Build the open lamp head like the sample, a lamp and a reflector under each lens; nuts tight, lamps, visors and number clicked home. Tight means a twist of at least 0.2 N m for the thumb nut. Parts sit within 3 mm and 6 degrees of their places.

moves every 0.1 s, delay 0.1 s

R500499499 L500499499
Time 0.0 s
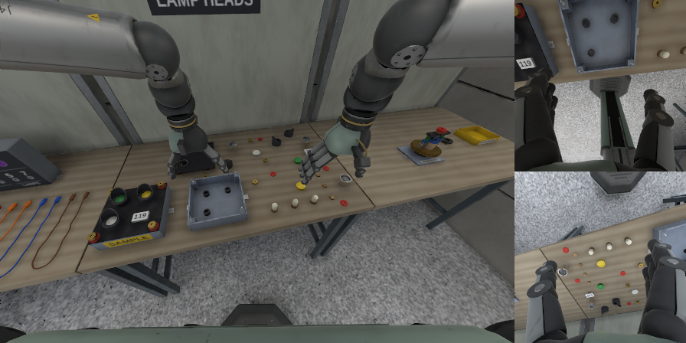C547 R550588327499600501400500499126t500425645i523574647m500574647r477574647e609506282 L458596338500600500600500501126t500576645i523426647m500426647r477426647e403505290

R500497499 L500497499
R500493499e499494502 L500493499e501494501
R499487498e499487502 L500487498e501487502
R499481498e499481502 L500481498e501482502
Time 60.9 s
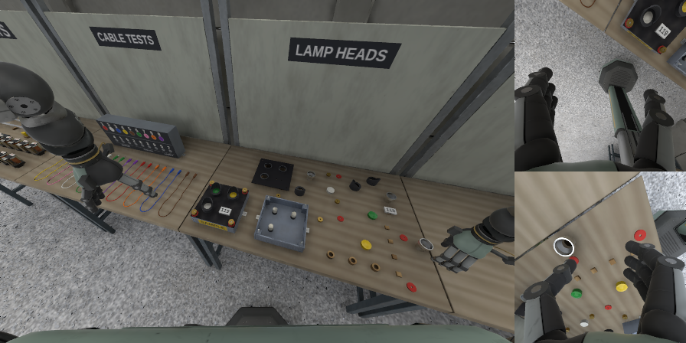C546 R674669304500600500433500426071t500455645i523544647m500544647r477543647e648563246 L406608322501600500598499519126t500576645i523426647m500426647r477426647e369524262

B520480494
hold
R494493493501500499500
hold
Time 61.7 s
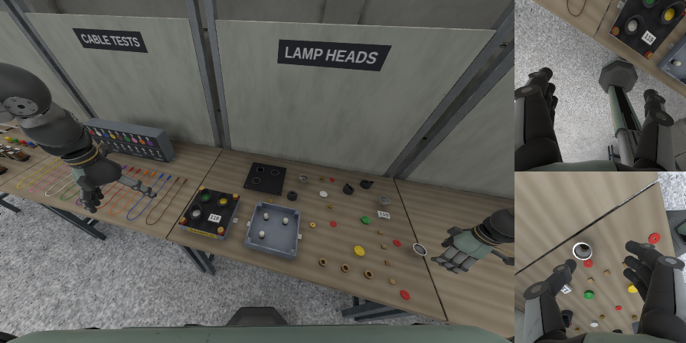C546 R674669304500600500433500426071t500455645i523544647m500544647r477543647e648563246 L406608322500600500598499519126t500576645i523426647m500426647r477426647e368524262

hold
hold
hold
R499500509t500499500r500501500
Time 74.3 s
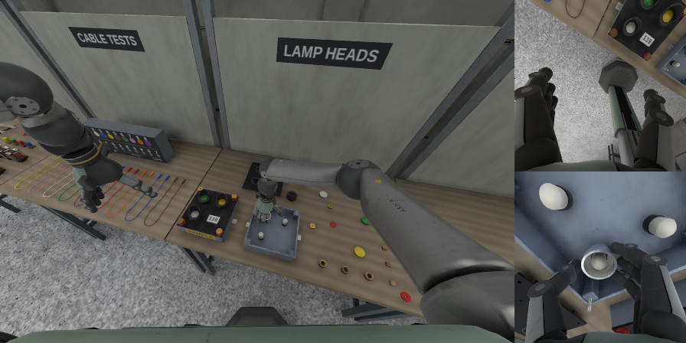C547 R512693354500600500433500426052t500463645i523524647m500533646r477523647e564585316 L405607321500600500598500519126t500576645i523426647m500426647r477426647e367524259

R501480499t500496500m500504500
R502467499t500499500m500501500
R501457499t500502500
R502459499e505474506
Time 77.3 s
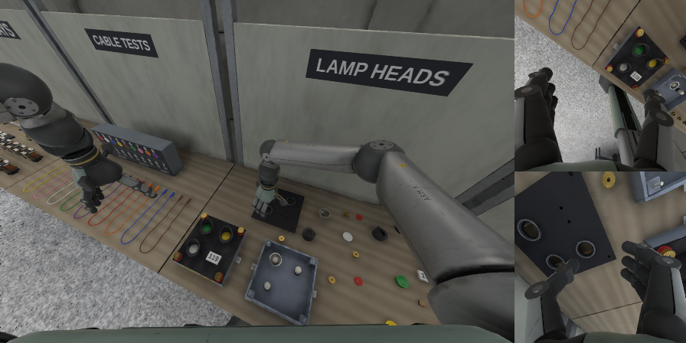C547 R512671353500600500433500426063t500459645i523539647m500539646r477539647e570572318 L405608320500600500598500519126t500576645i523426647m500426647r477426647e367524258

hold
hold
hold
hold
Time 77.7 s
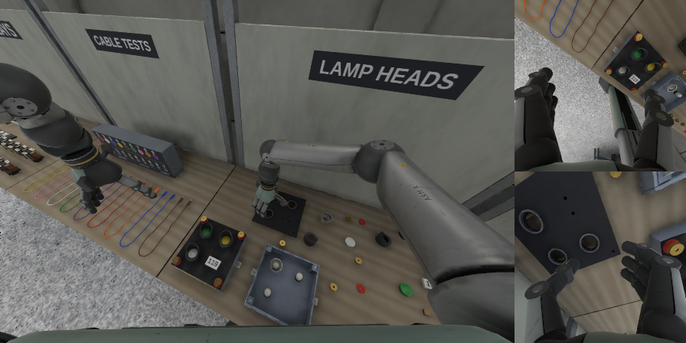C547 R512671354500600500433500426063t500459645i523539647m500539646r477539647e570572318 L405608320500600500598500519126t500576645i523426647m500426647r477426647e367525259

hold
hold
hold
hold
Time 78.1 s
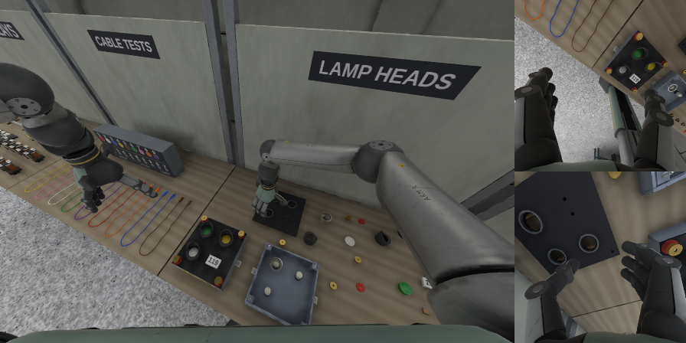C547 R512672354500600500433500426063t500459645i523539647m500539646r477539647e570573318 L405608321500600500598500519126t500576645i523426647m500426647r477426647e367524259

hold
hold
R511494498500497500500t500497500i500503500m500503500r500503500
R523492498500493500500t500495500i500505500m500505500r500505500
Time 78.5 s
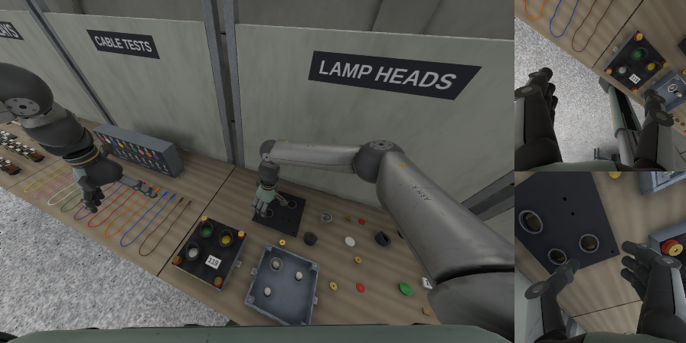C547 R512671354500600500433500425063t500459645i523539647m500539646r477539647e572572318 L405608320500600500598500519126t500576645i523426647m500426647r477426647e367524259

R537498498500489500500i500505500
R548507497500486500500
R553511496500484501500m500501500
R554512496500484501500
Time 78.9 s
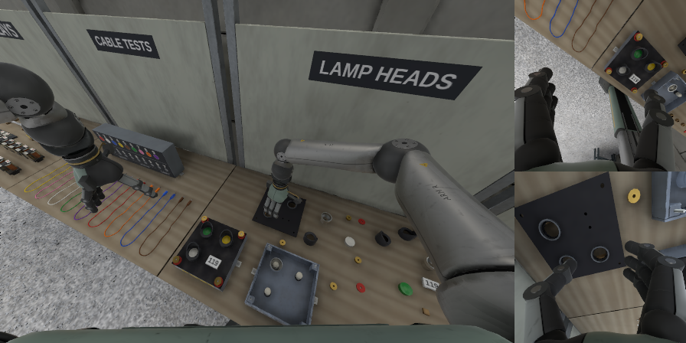C547 R529672353500600500448500415071t500455645i523543647m500544646r477543647e588571315 L406608320500600500598500519126t500576645i523426647m500426647r477426647e367524259

R551511496500484500500
R552511496500484500500
R553511497500484500500e528496487
R553512497500484500500
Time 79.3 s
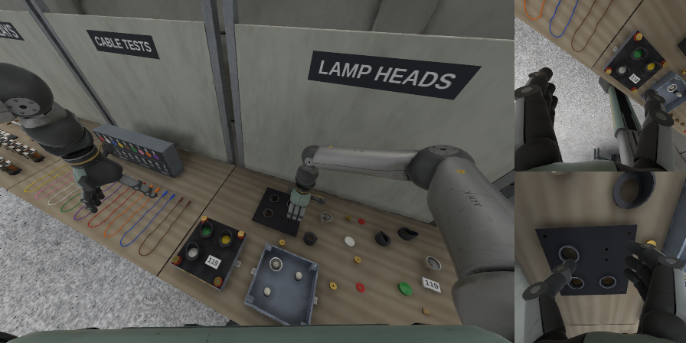C547 R552677352499600500470500405072t500455645i523544647m500544646r477543647e602570308 L405608321500600500598500519126t500576645i523426647m500426647r477426647e367524259

R552511497500484500500
R551511496500484500500
R549510497500485500500
R544510497500487500500
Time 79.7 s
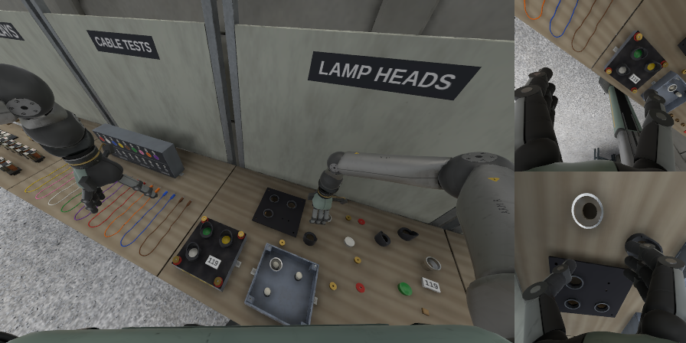C547 R571682351500600500491500400072t500455645i523544647m500544646r477543647e611569303 L405608321500600500598500519126t500576645i523426647m500426647r477426647e366525259

R529512498500491500500
R514513498500496500500
R504508499
hold
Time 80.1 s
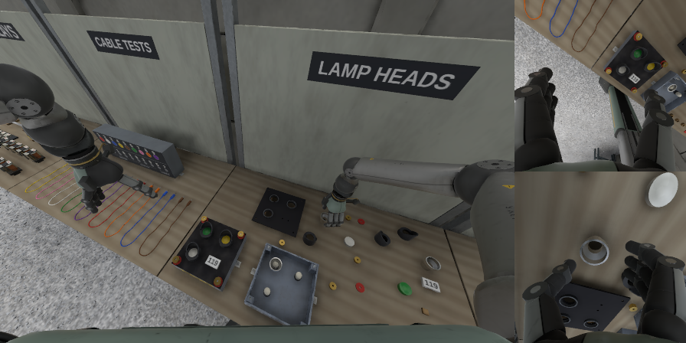C547 R585688351499600500505500400072t500455645i523544647m500544646r477543647e615571299 L405608321500600500598500519126t500576645i523426647m500426647r477426647e366525259

hold
hold
hold
R500499499
R499499499500499500500
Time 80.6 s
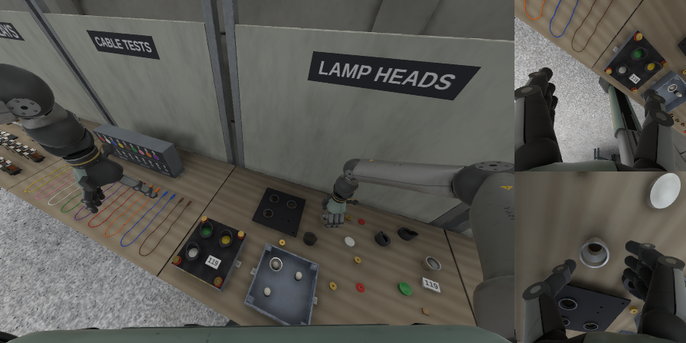C547 R585688351500600500504500400072t500455645i523544647m500544646r477543647e615571299 L405608321500600500598500519126t500576645i523426647m500426647r477426647e366525259

R498499499
hold
hold
hold
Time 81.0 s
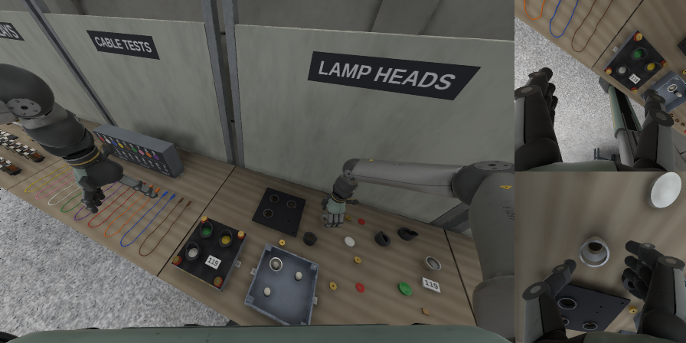C547 R584688351500600500505500400072t500455645i523544647m500544646r477543647e615571300 L405608321500600500598500519126t500576645i523426647m500426647r477426647e367525259

R502500502t500504500i500497500m500496500r500497500
R503501505t500505500i500495500m500495500r500495500
R503504505t500505500m500495500
R502508504t500505500i500495500m500495500r500495500
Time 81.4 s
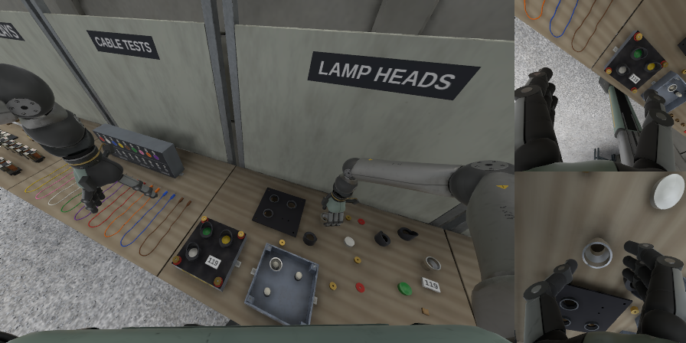C547 R585689353500600500505500400065t500457645i523541647m500540646r477540647e614571300 L405608321500600500598500519126t500576645i523426647m500426647r477426647e366525259

R501511502t500503500i500499500m500498500r500499500
R500511499t500508499i500496499m500496499r500496499
R500508498t500502500i500498500m500499500r500499500
R500505499t500506500i500496500m500497500r500496500
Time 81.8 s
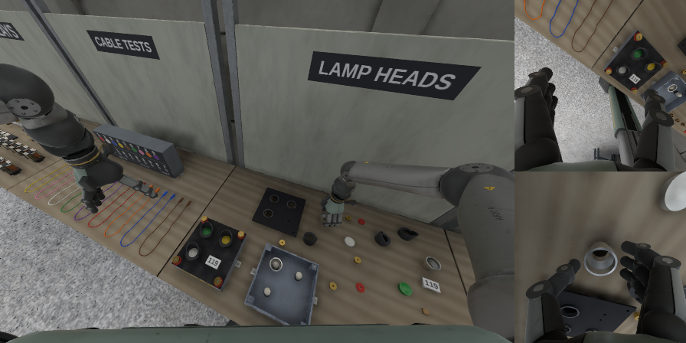C547 R585694353500600500505500400055t500463644i523537646m500536646r477536646e611575301 L405608321500600500598500519126t500576645i523426647m500426647r477426647e366525259

Rt500499500i500500501m500500501r500500501
Rt500498500
Ri500501500m500501500r500501500
hold
Rt500502501i500498500m500498500r500498500
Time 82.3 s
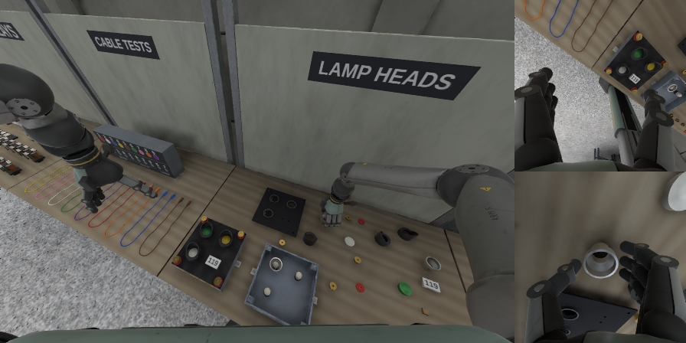C547 R585694353500600500505500400056t500462645i523536647m500536647r477536647e611575301 L405608321500600500598500519126t500576645i523426647m500426647r477426647e366525259

Rt500505500i500495500m500495500r500495500
Ri500495500r500495500
Rt500505500i500495500m500495500r500495500
Rt500505500i500495500m500495500r500494500
Rt500500501i500495500m500499500r500494500
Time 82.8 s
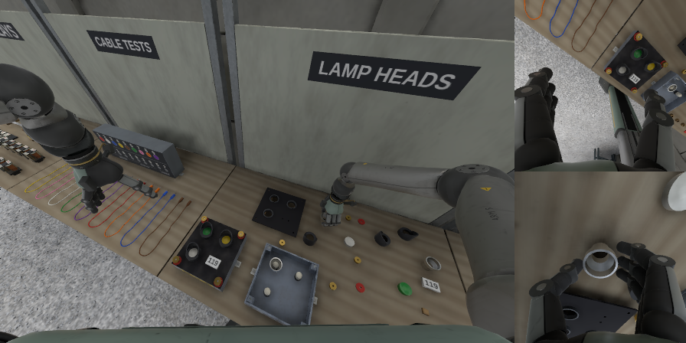C547 R585694353500600500505500400047t500467645i523530647m500532647r477530647e611575301 L405608321500600500598500519126t500576645i523426647m500426647r477426647e366525259

Rt500499500i500494500r500494500
Ri500494500r500494500
Ri500494500r500494500
Ri500494500r500494500
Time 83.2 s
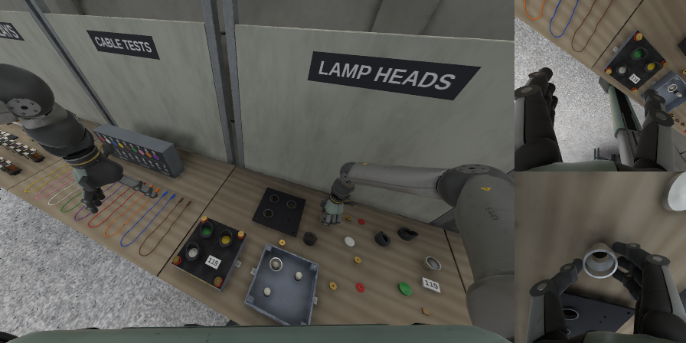C547 R585694353500600500505500400048t500466645i523524647m500532647r477523647e611575301 L405608321500600500598500519126t500576645i523426647m500426647r477426647e366525259

Ri500494500r500494500
Ri500494500r500494500
Rt500504499i500498499m500498499r500498499
Rt500512498i500497498m500495499r500497498
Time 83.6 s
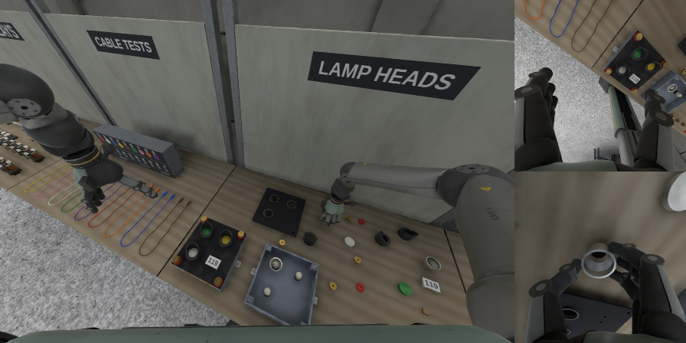C547 R585694353500600500505500400049t500465645i523520647m500532647r477519647e611575301 L405608321500600500598500519126t500576645i523426647m500426647r477426647e366525259

Rt500518495i500494497m500492498r500494497
Rt500518496i500492498m500492499
R500498499i500491498m500491499r500491498
R500494499i500491497r500491497
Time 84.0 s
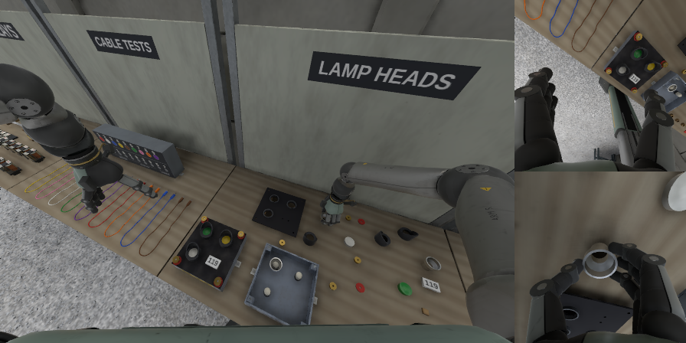C547 R585694353500600500505500400044t500468644i523521647m500530646r477519647e611575301 L405608321500600500598500519126t500576645i523426647m500426647r477426647e366525259

R501487499i500490497e502489500
R500473498
R498462496500499500500
R488464486500493500500
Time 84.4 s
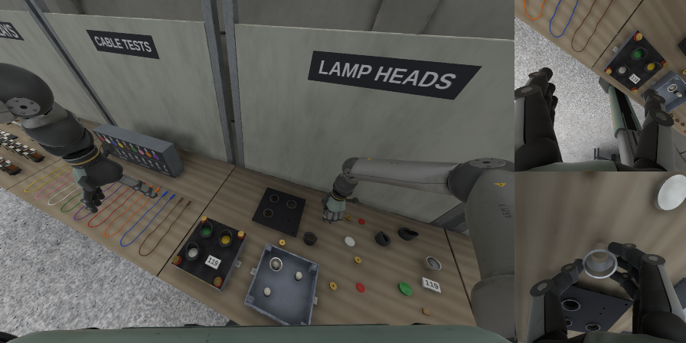C547 R585686353500600500505500400044t500468645i523520647m500530647r477519646e613570301 L405608320500600500598500519126t500576645i523426647m500426647r477426647e366524259

R477474475500486500500
R471485469500482500500
R469493468500481500500
R468497468499481500500
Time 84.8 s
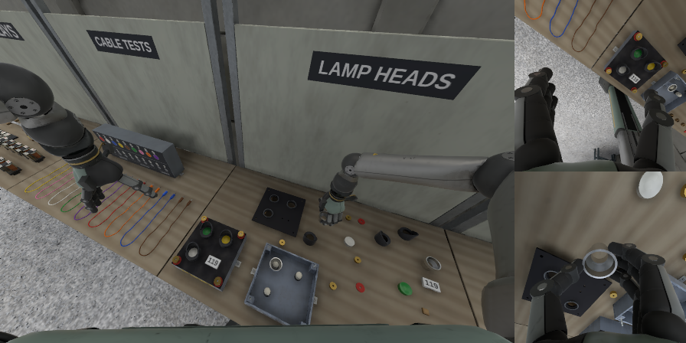C547 R575677343500600500526500403044t500468645i523520647m500530647r477519646e618563298 L405608321500600500598500519126t500576645i523426647m500426647r477426647e366524259

R468497468499481500500
R469497468500481501500
R468497467500481501500e491497508
R469497467500481500500
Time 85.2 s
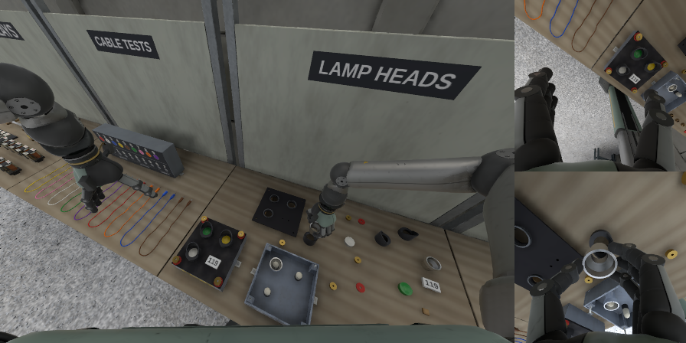C547 R561676330500600500552500415044t500468645i523520647m500530647r477519646e616563299 L405608321500600500598500519126t500576645i523426647m500426647r477426647e367524259

R469497467500481500500
R468497467499481501500
R469497468499482501500
R469497467500481500500
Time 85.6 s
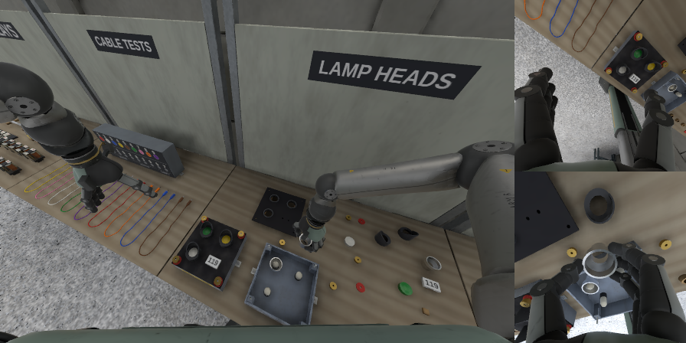C547 R545674314499600500577500436044t500468645i523520647m500530647r477519646e608563306 L405608321500600500598500519126t500576645i523426647m500426647r477426647e367524259

R469497467500481500500
R469497468500481500500
R469497468500481500500e465503517
R470497468500482500500e462503516
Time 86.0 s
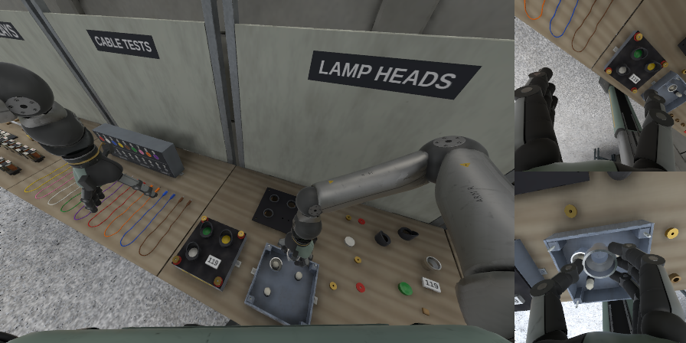C547 R533673302500600500590500457044t500468645i523520647m500530647r477519646e598565311 L405608321500600500598500519126t500576645i523426647m500426647r477426647e367524259

R470497468500482501500e459504513
R469497468500481501500e456506511
R469497468500481500500i500491497m500490498r500492498
R470499468500481500500
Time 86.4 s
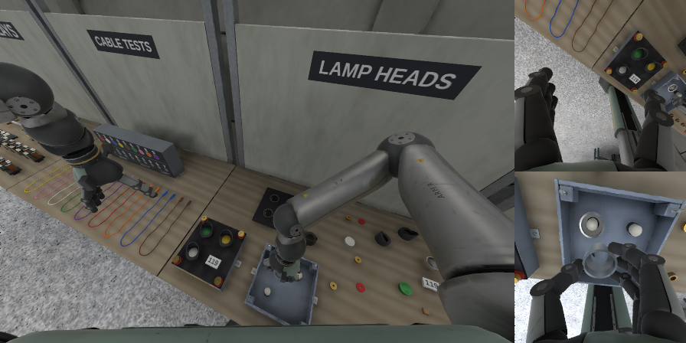C547 R519673288500600500599500485044t500468645i523520647m500530647r477519646e580567318 L405608321500600500598500519126t500576645i523426647m500426647r477426647e367524259

R473503471500483500500
R483512481500489500500
R494520492
R501514498
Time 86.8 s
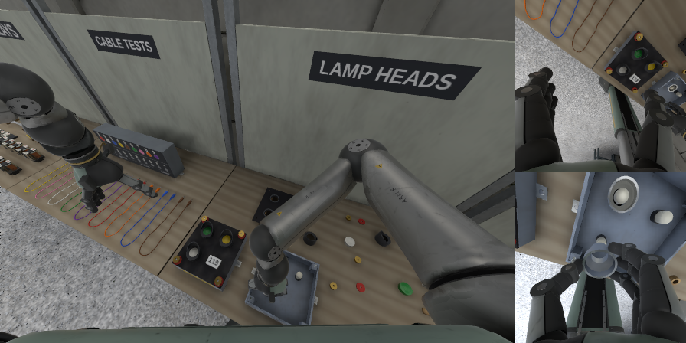C547 R510678279500600500600500505044t500468645i523520647m500530647r477519647e562574319 L406608321500600500598500519126t500576645i523426647m500426647r477426647e368524260

R503505499500500501500
hold
hold
R501501499
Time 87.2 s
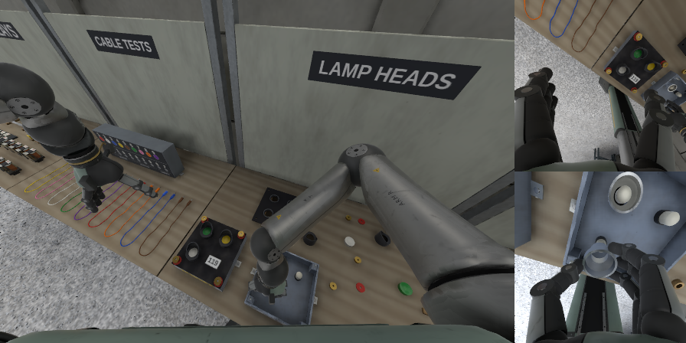C547 R509679279500600500600500505044t500468645i523520647m500530647r477519647e561575319 L405608321500600500598500519126t500576645i523426647m500426647r477426647e367524260

R503503499
R503509499
R502514499
R502517499
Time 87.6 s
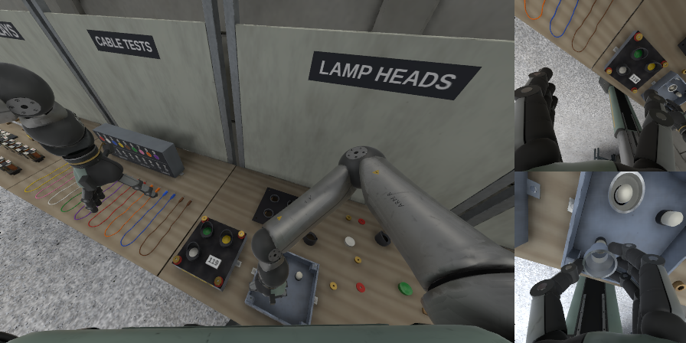C547 R510682279500600500600500505044t500468645i523520647m500530647r477519647e563577318 L405608321500600500598500519126t500576645i523426647m500426647r477426647e367524260

R501518499
R500518499
R501517499
R501513498
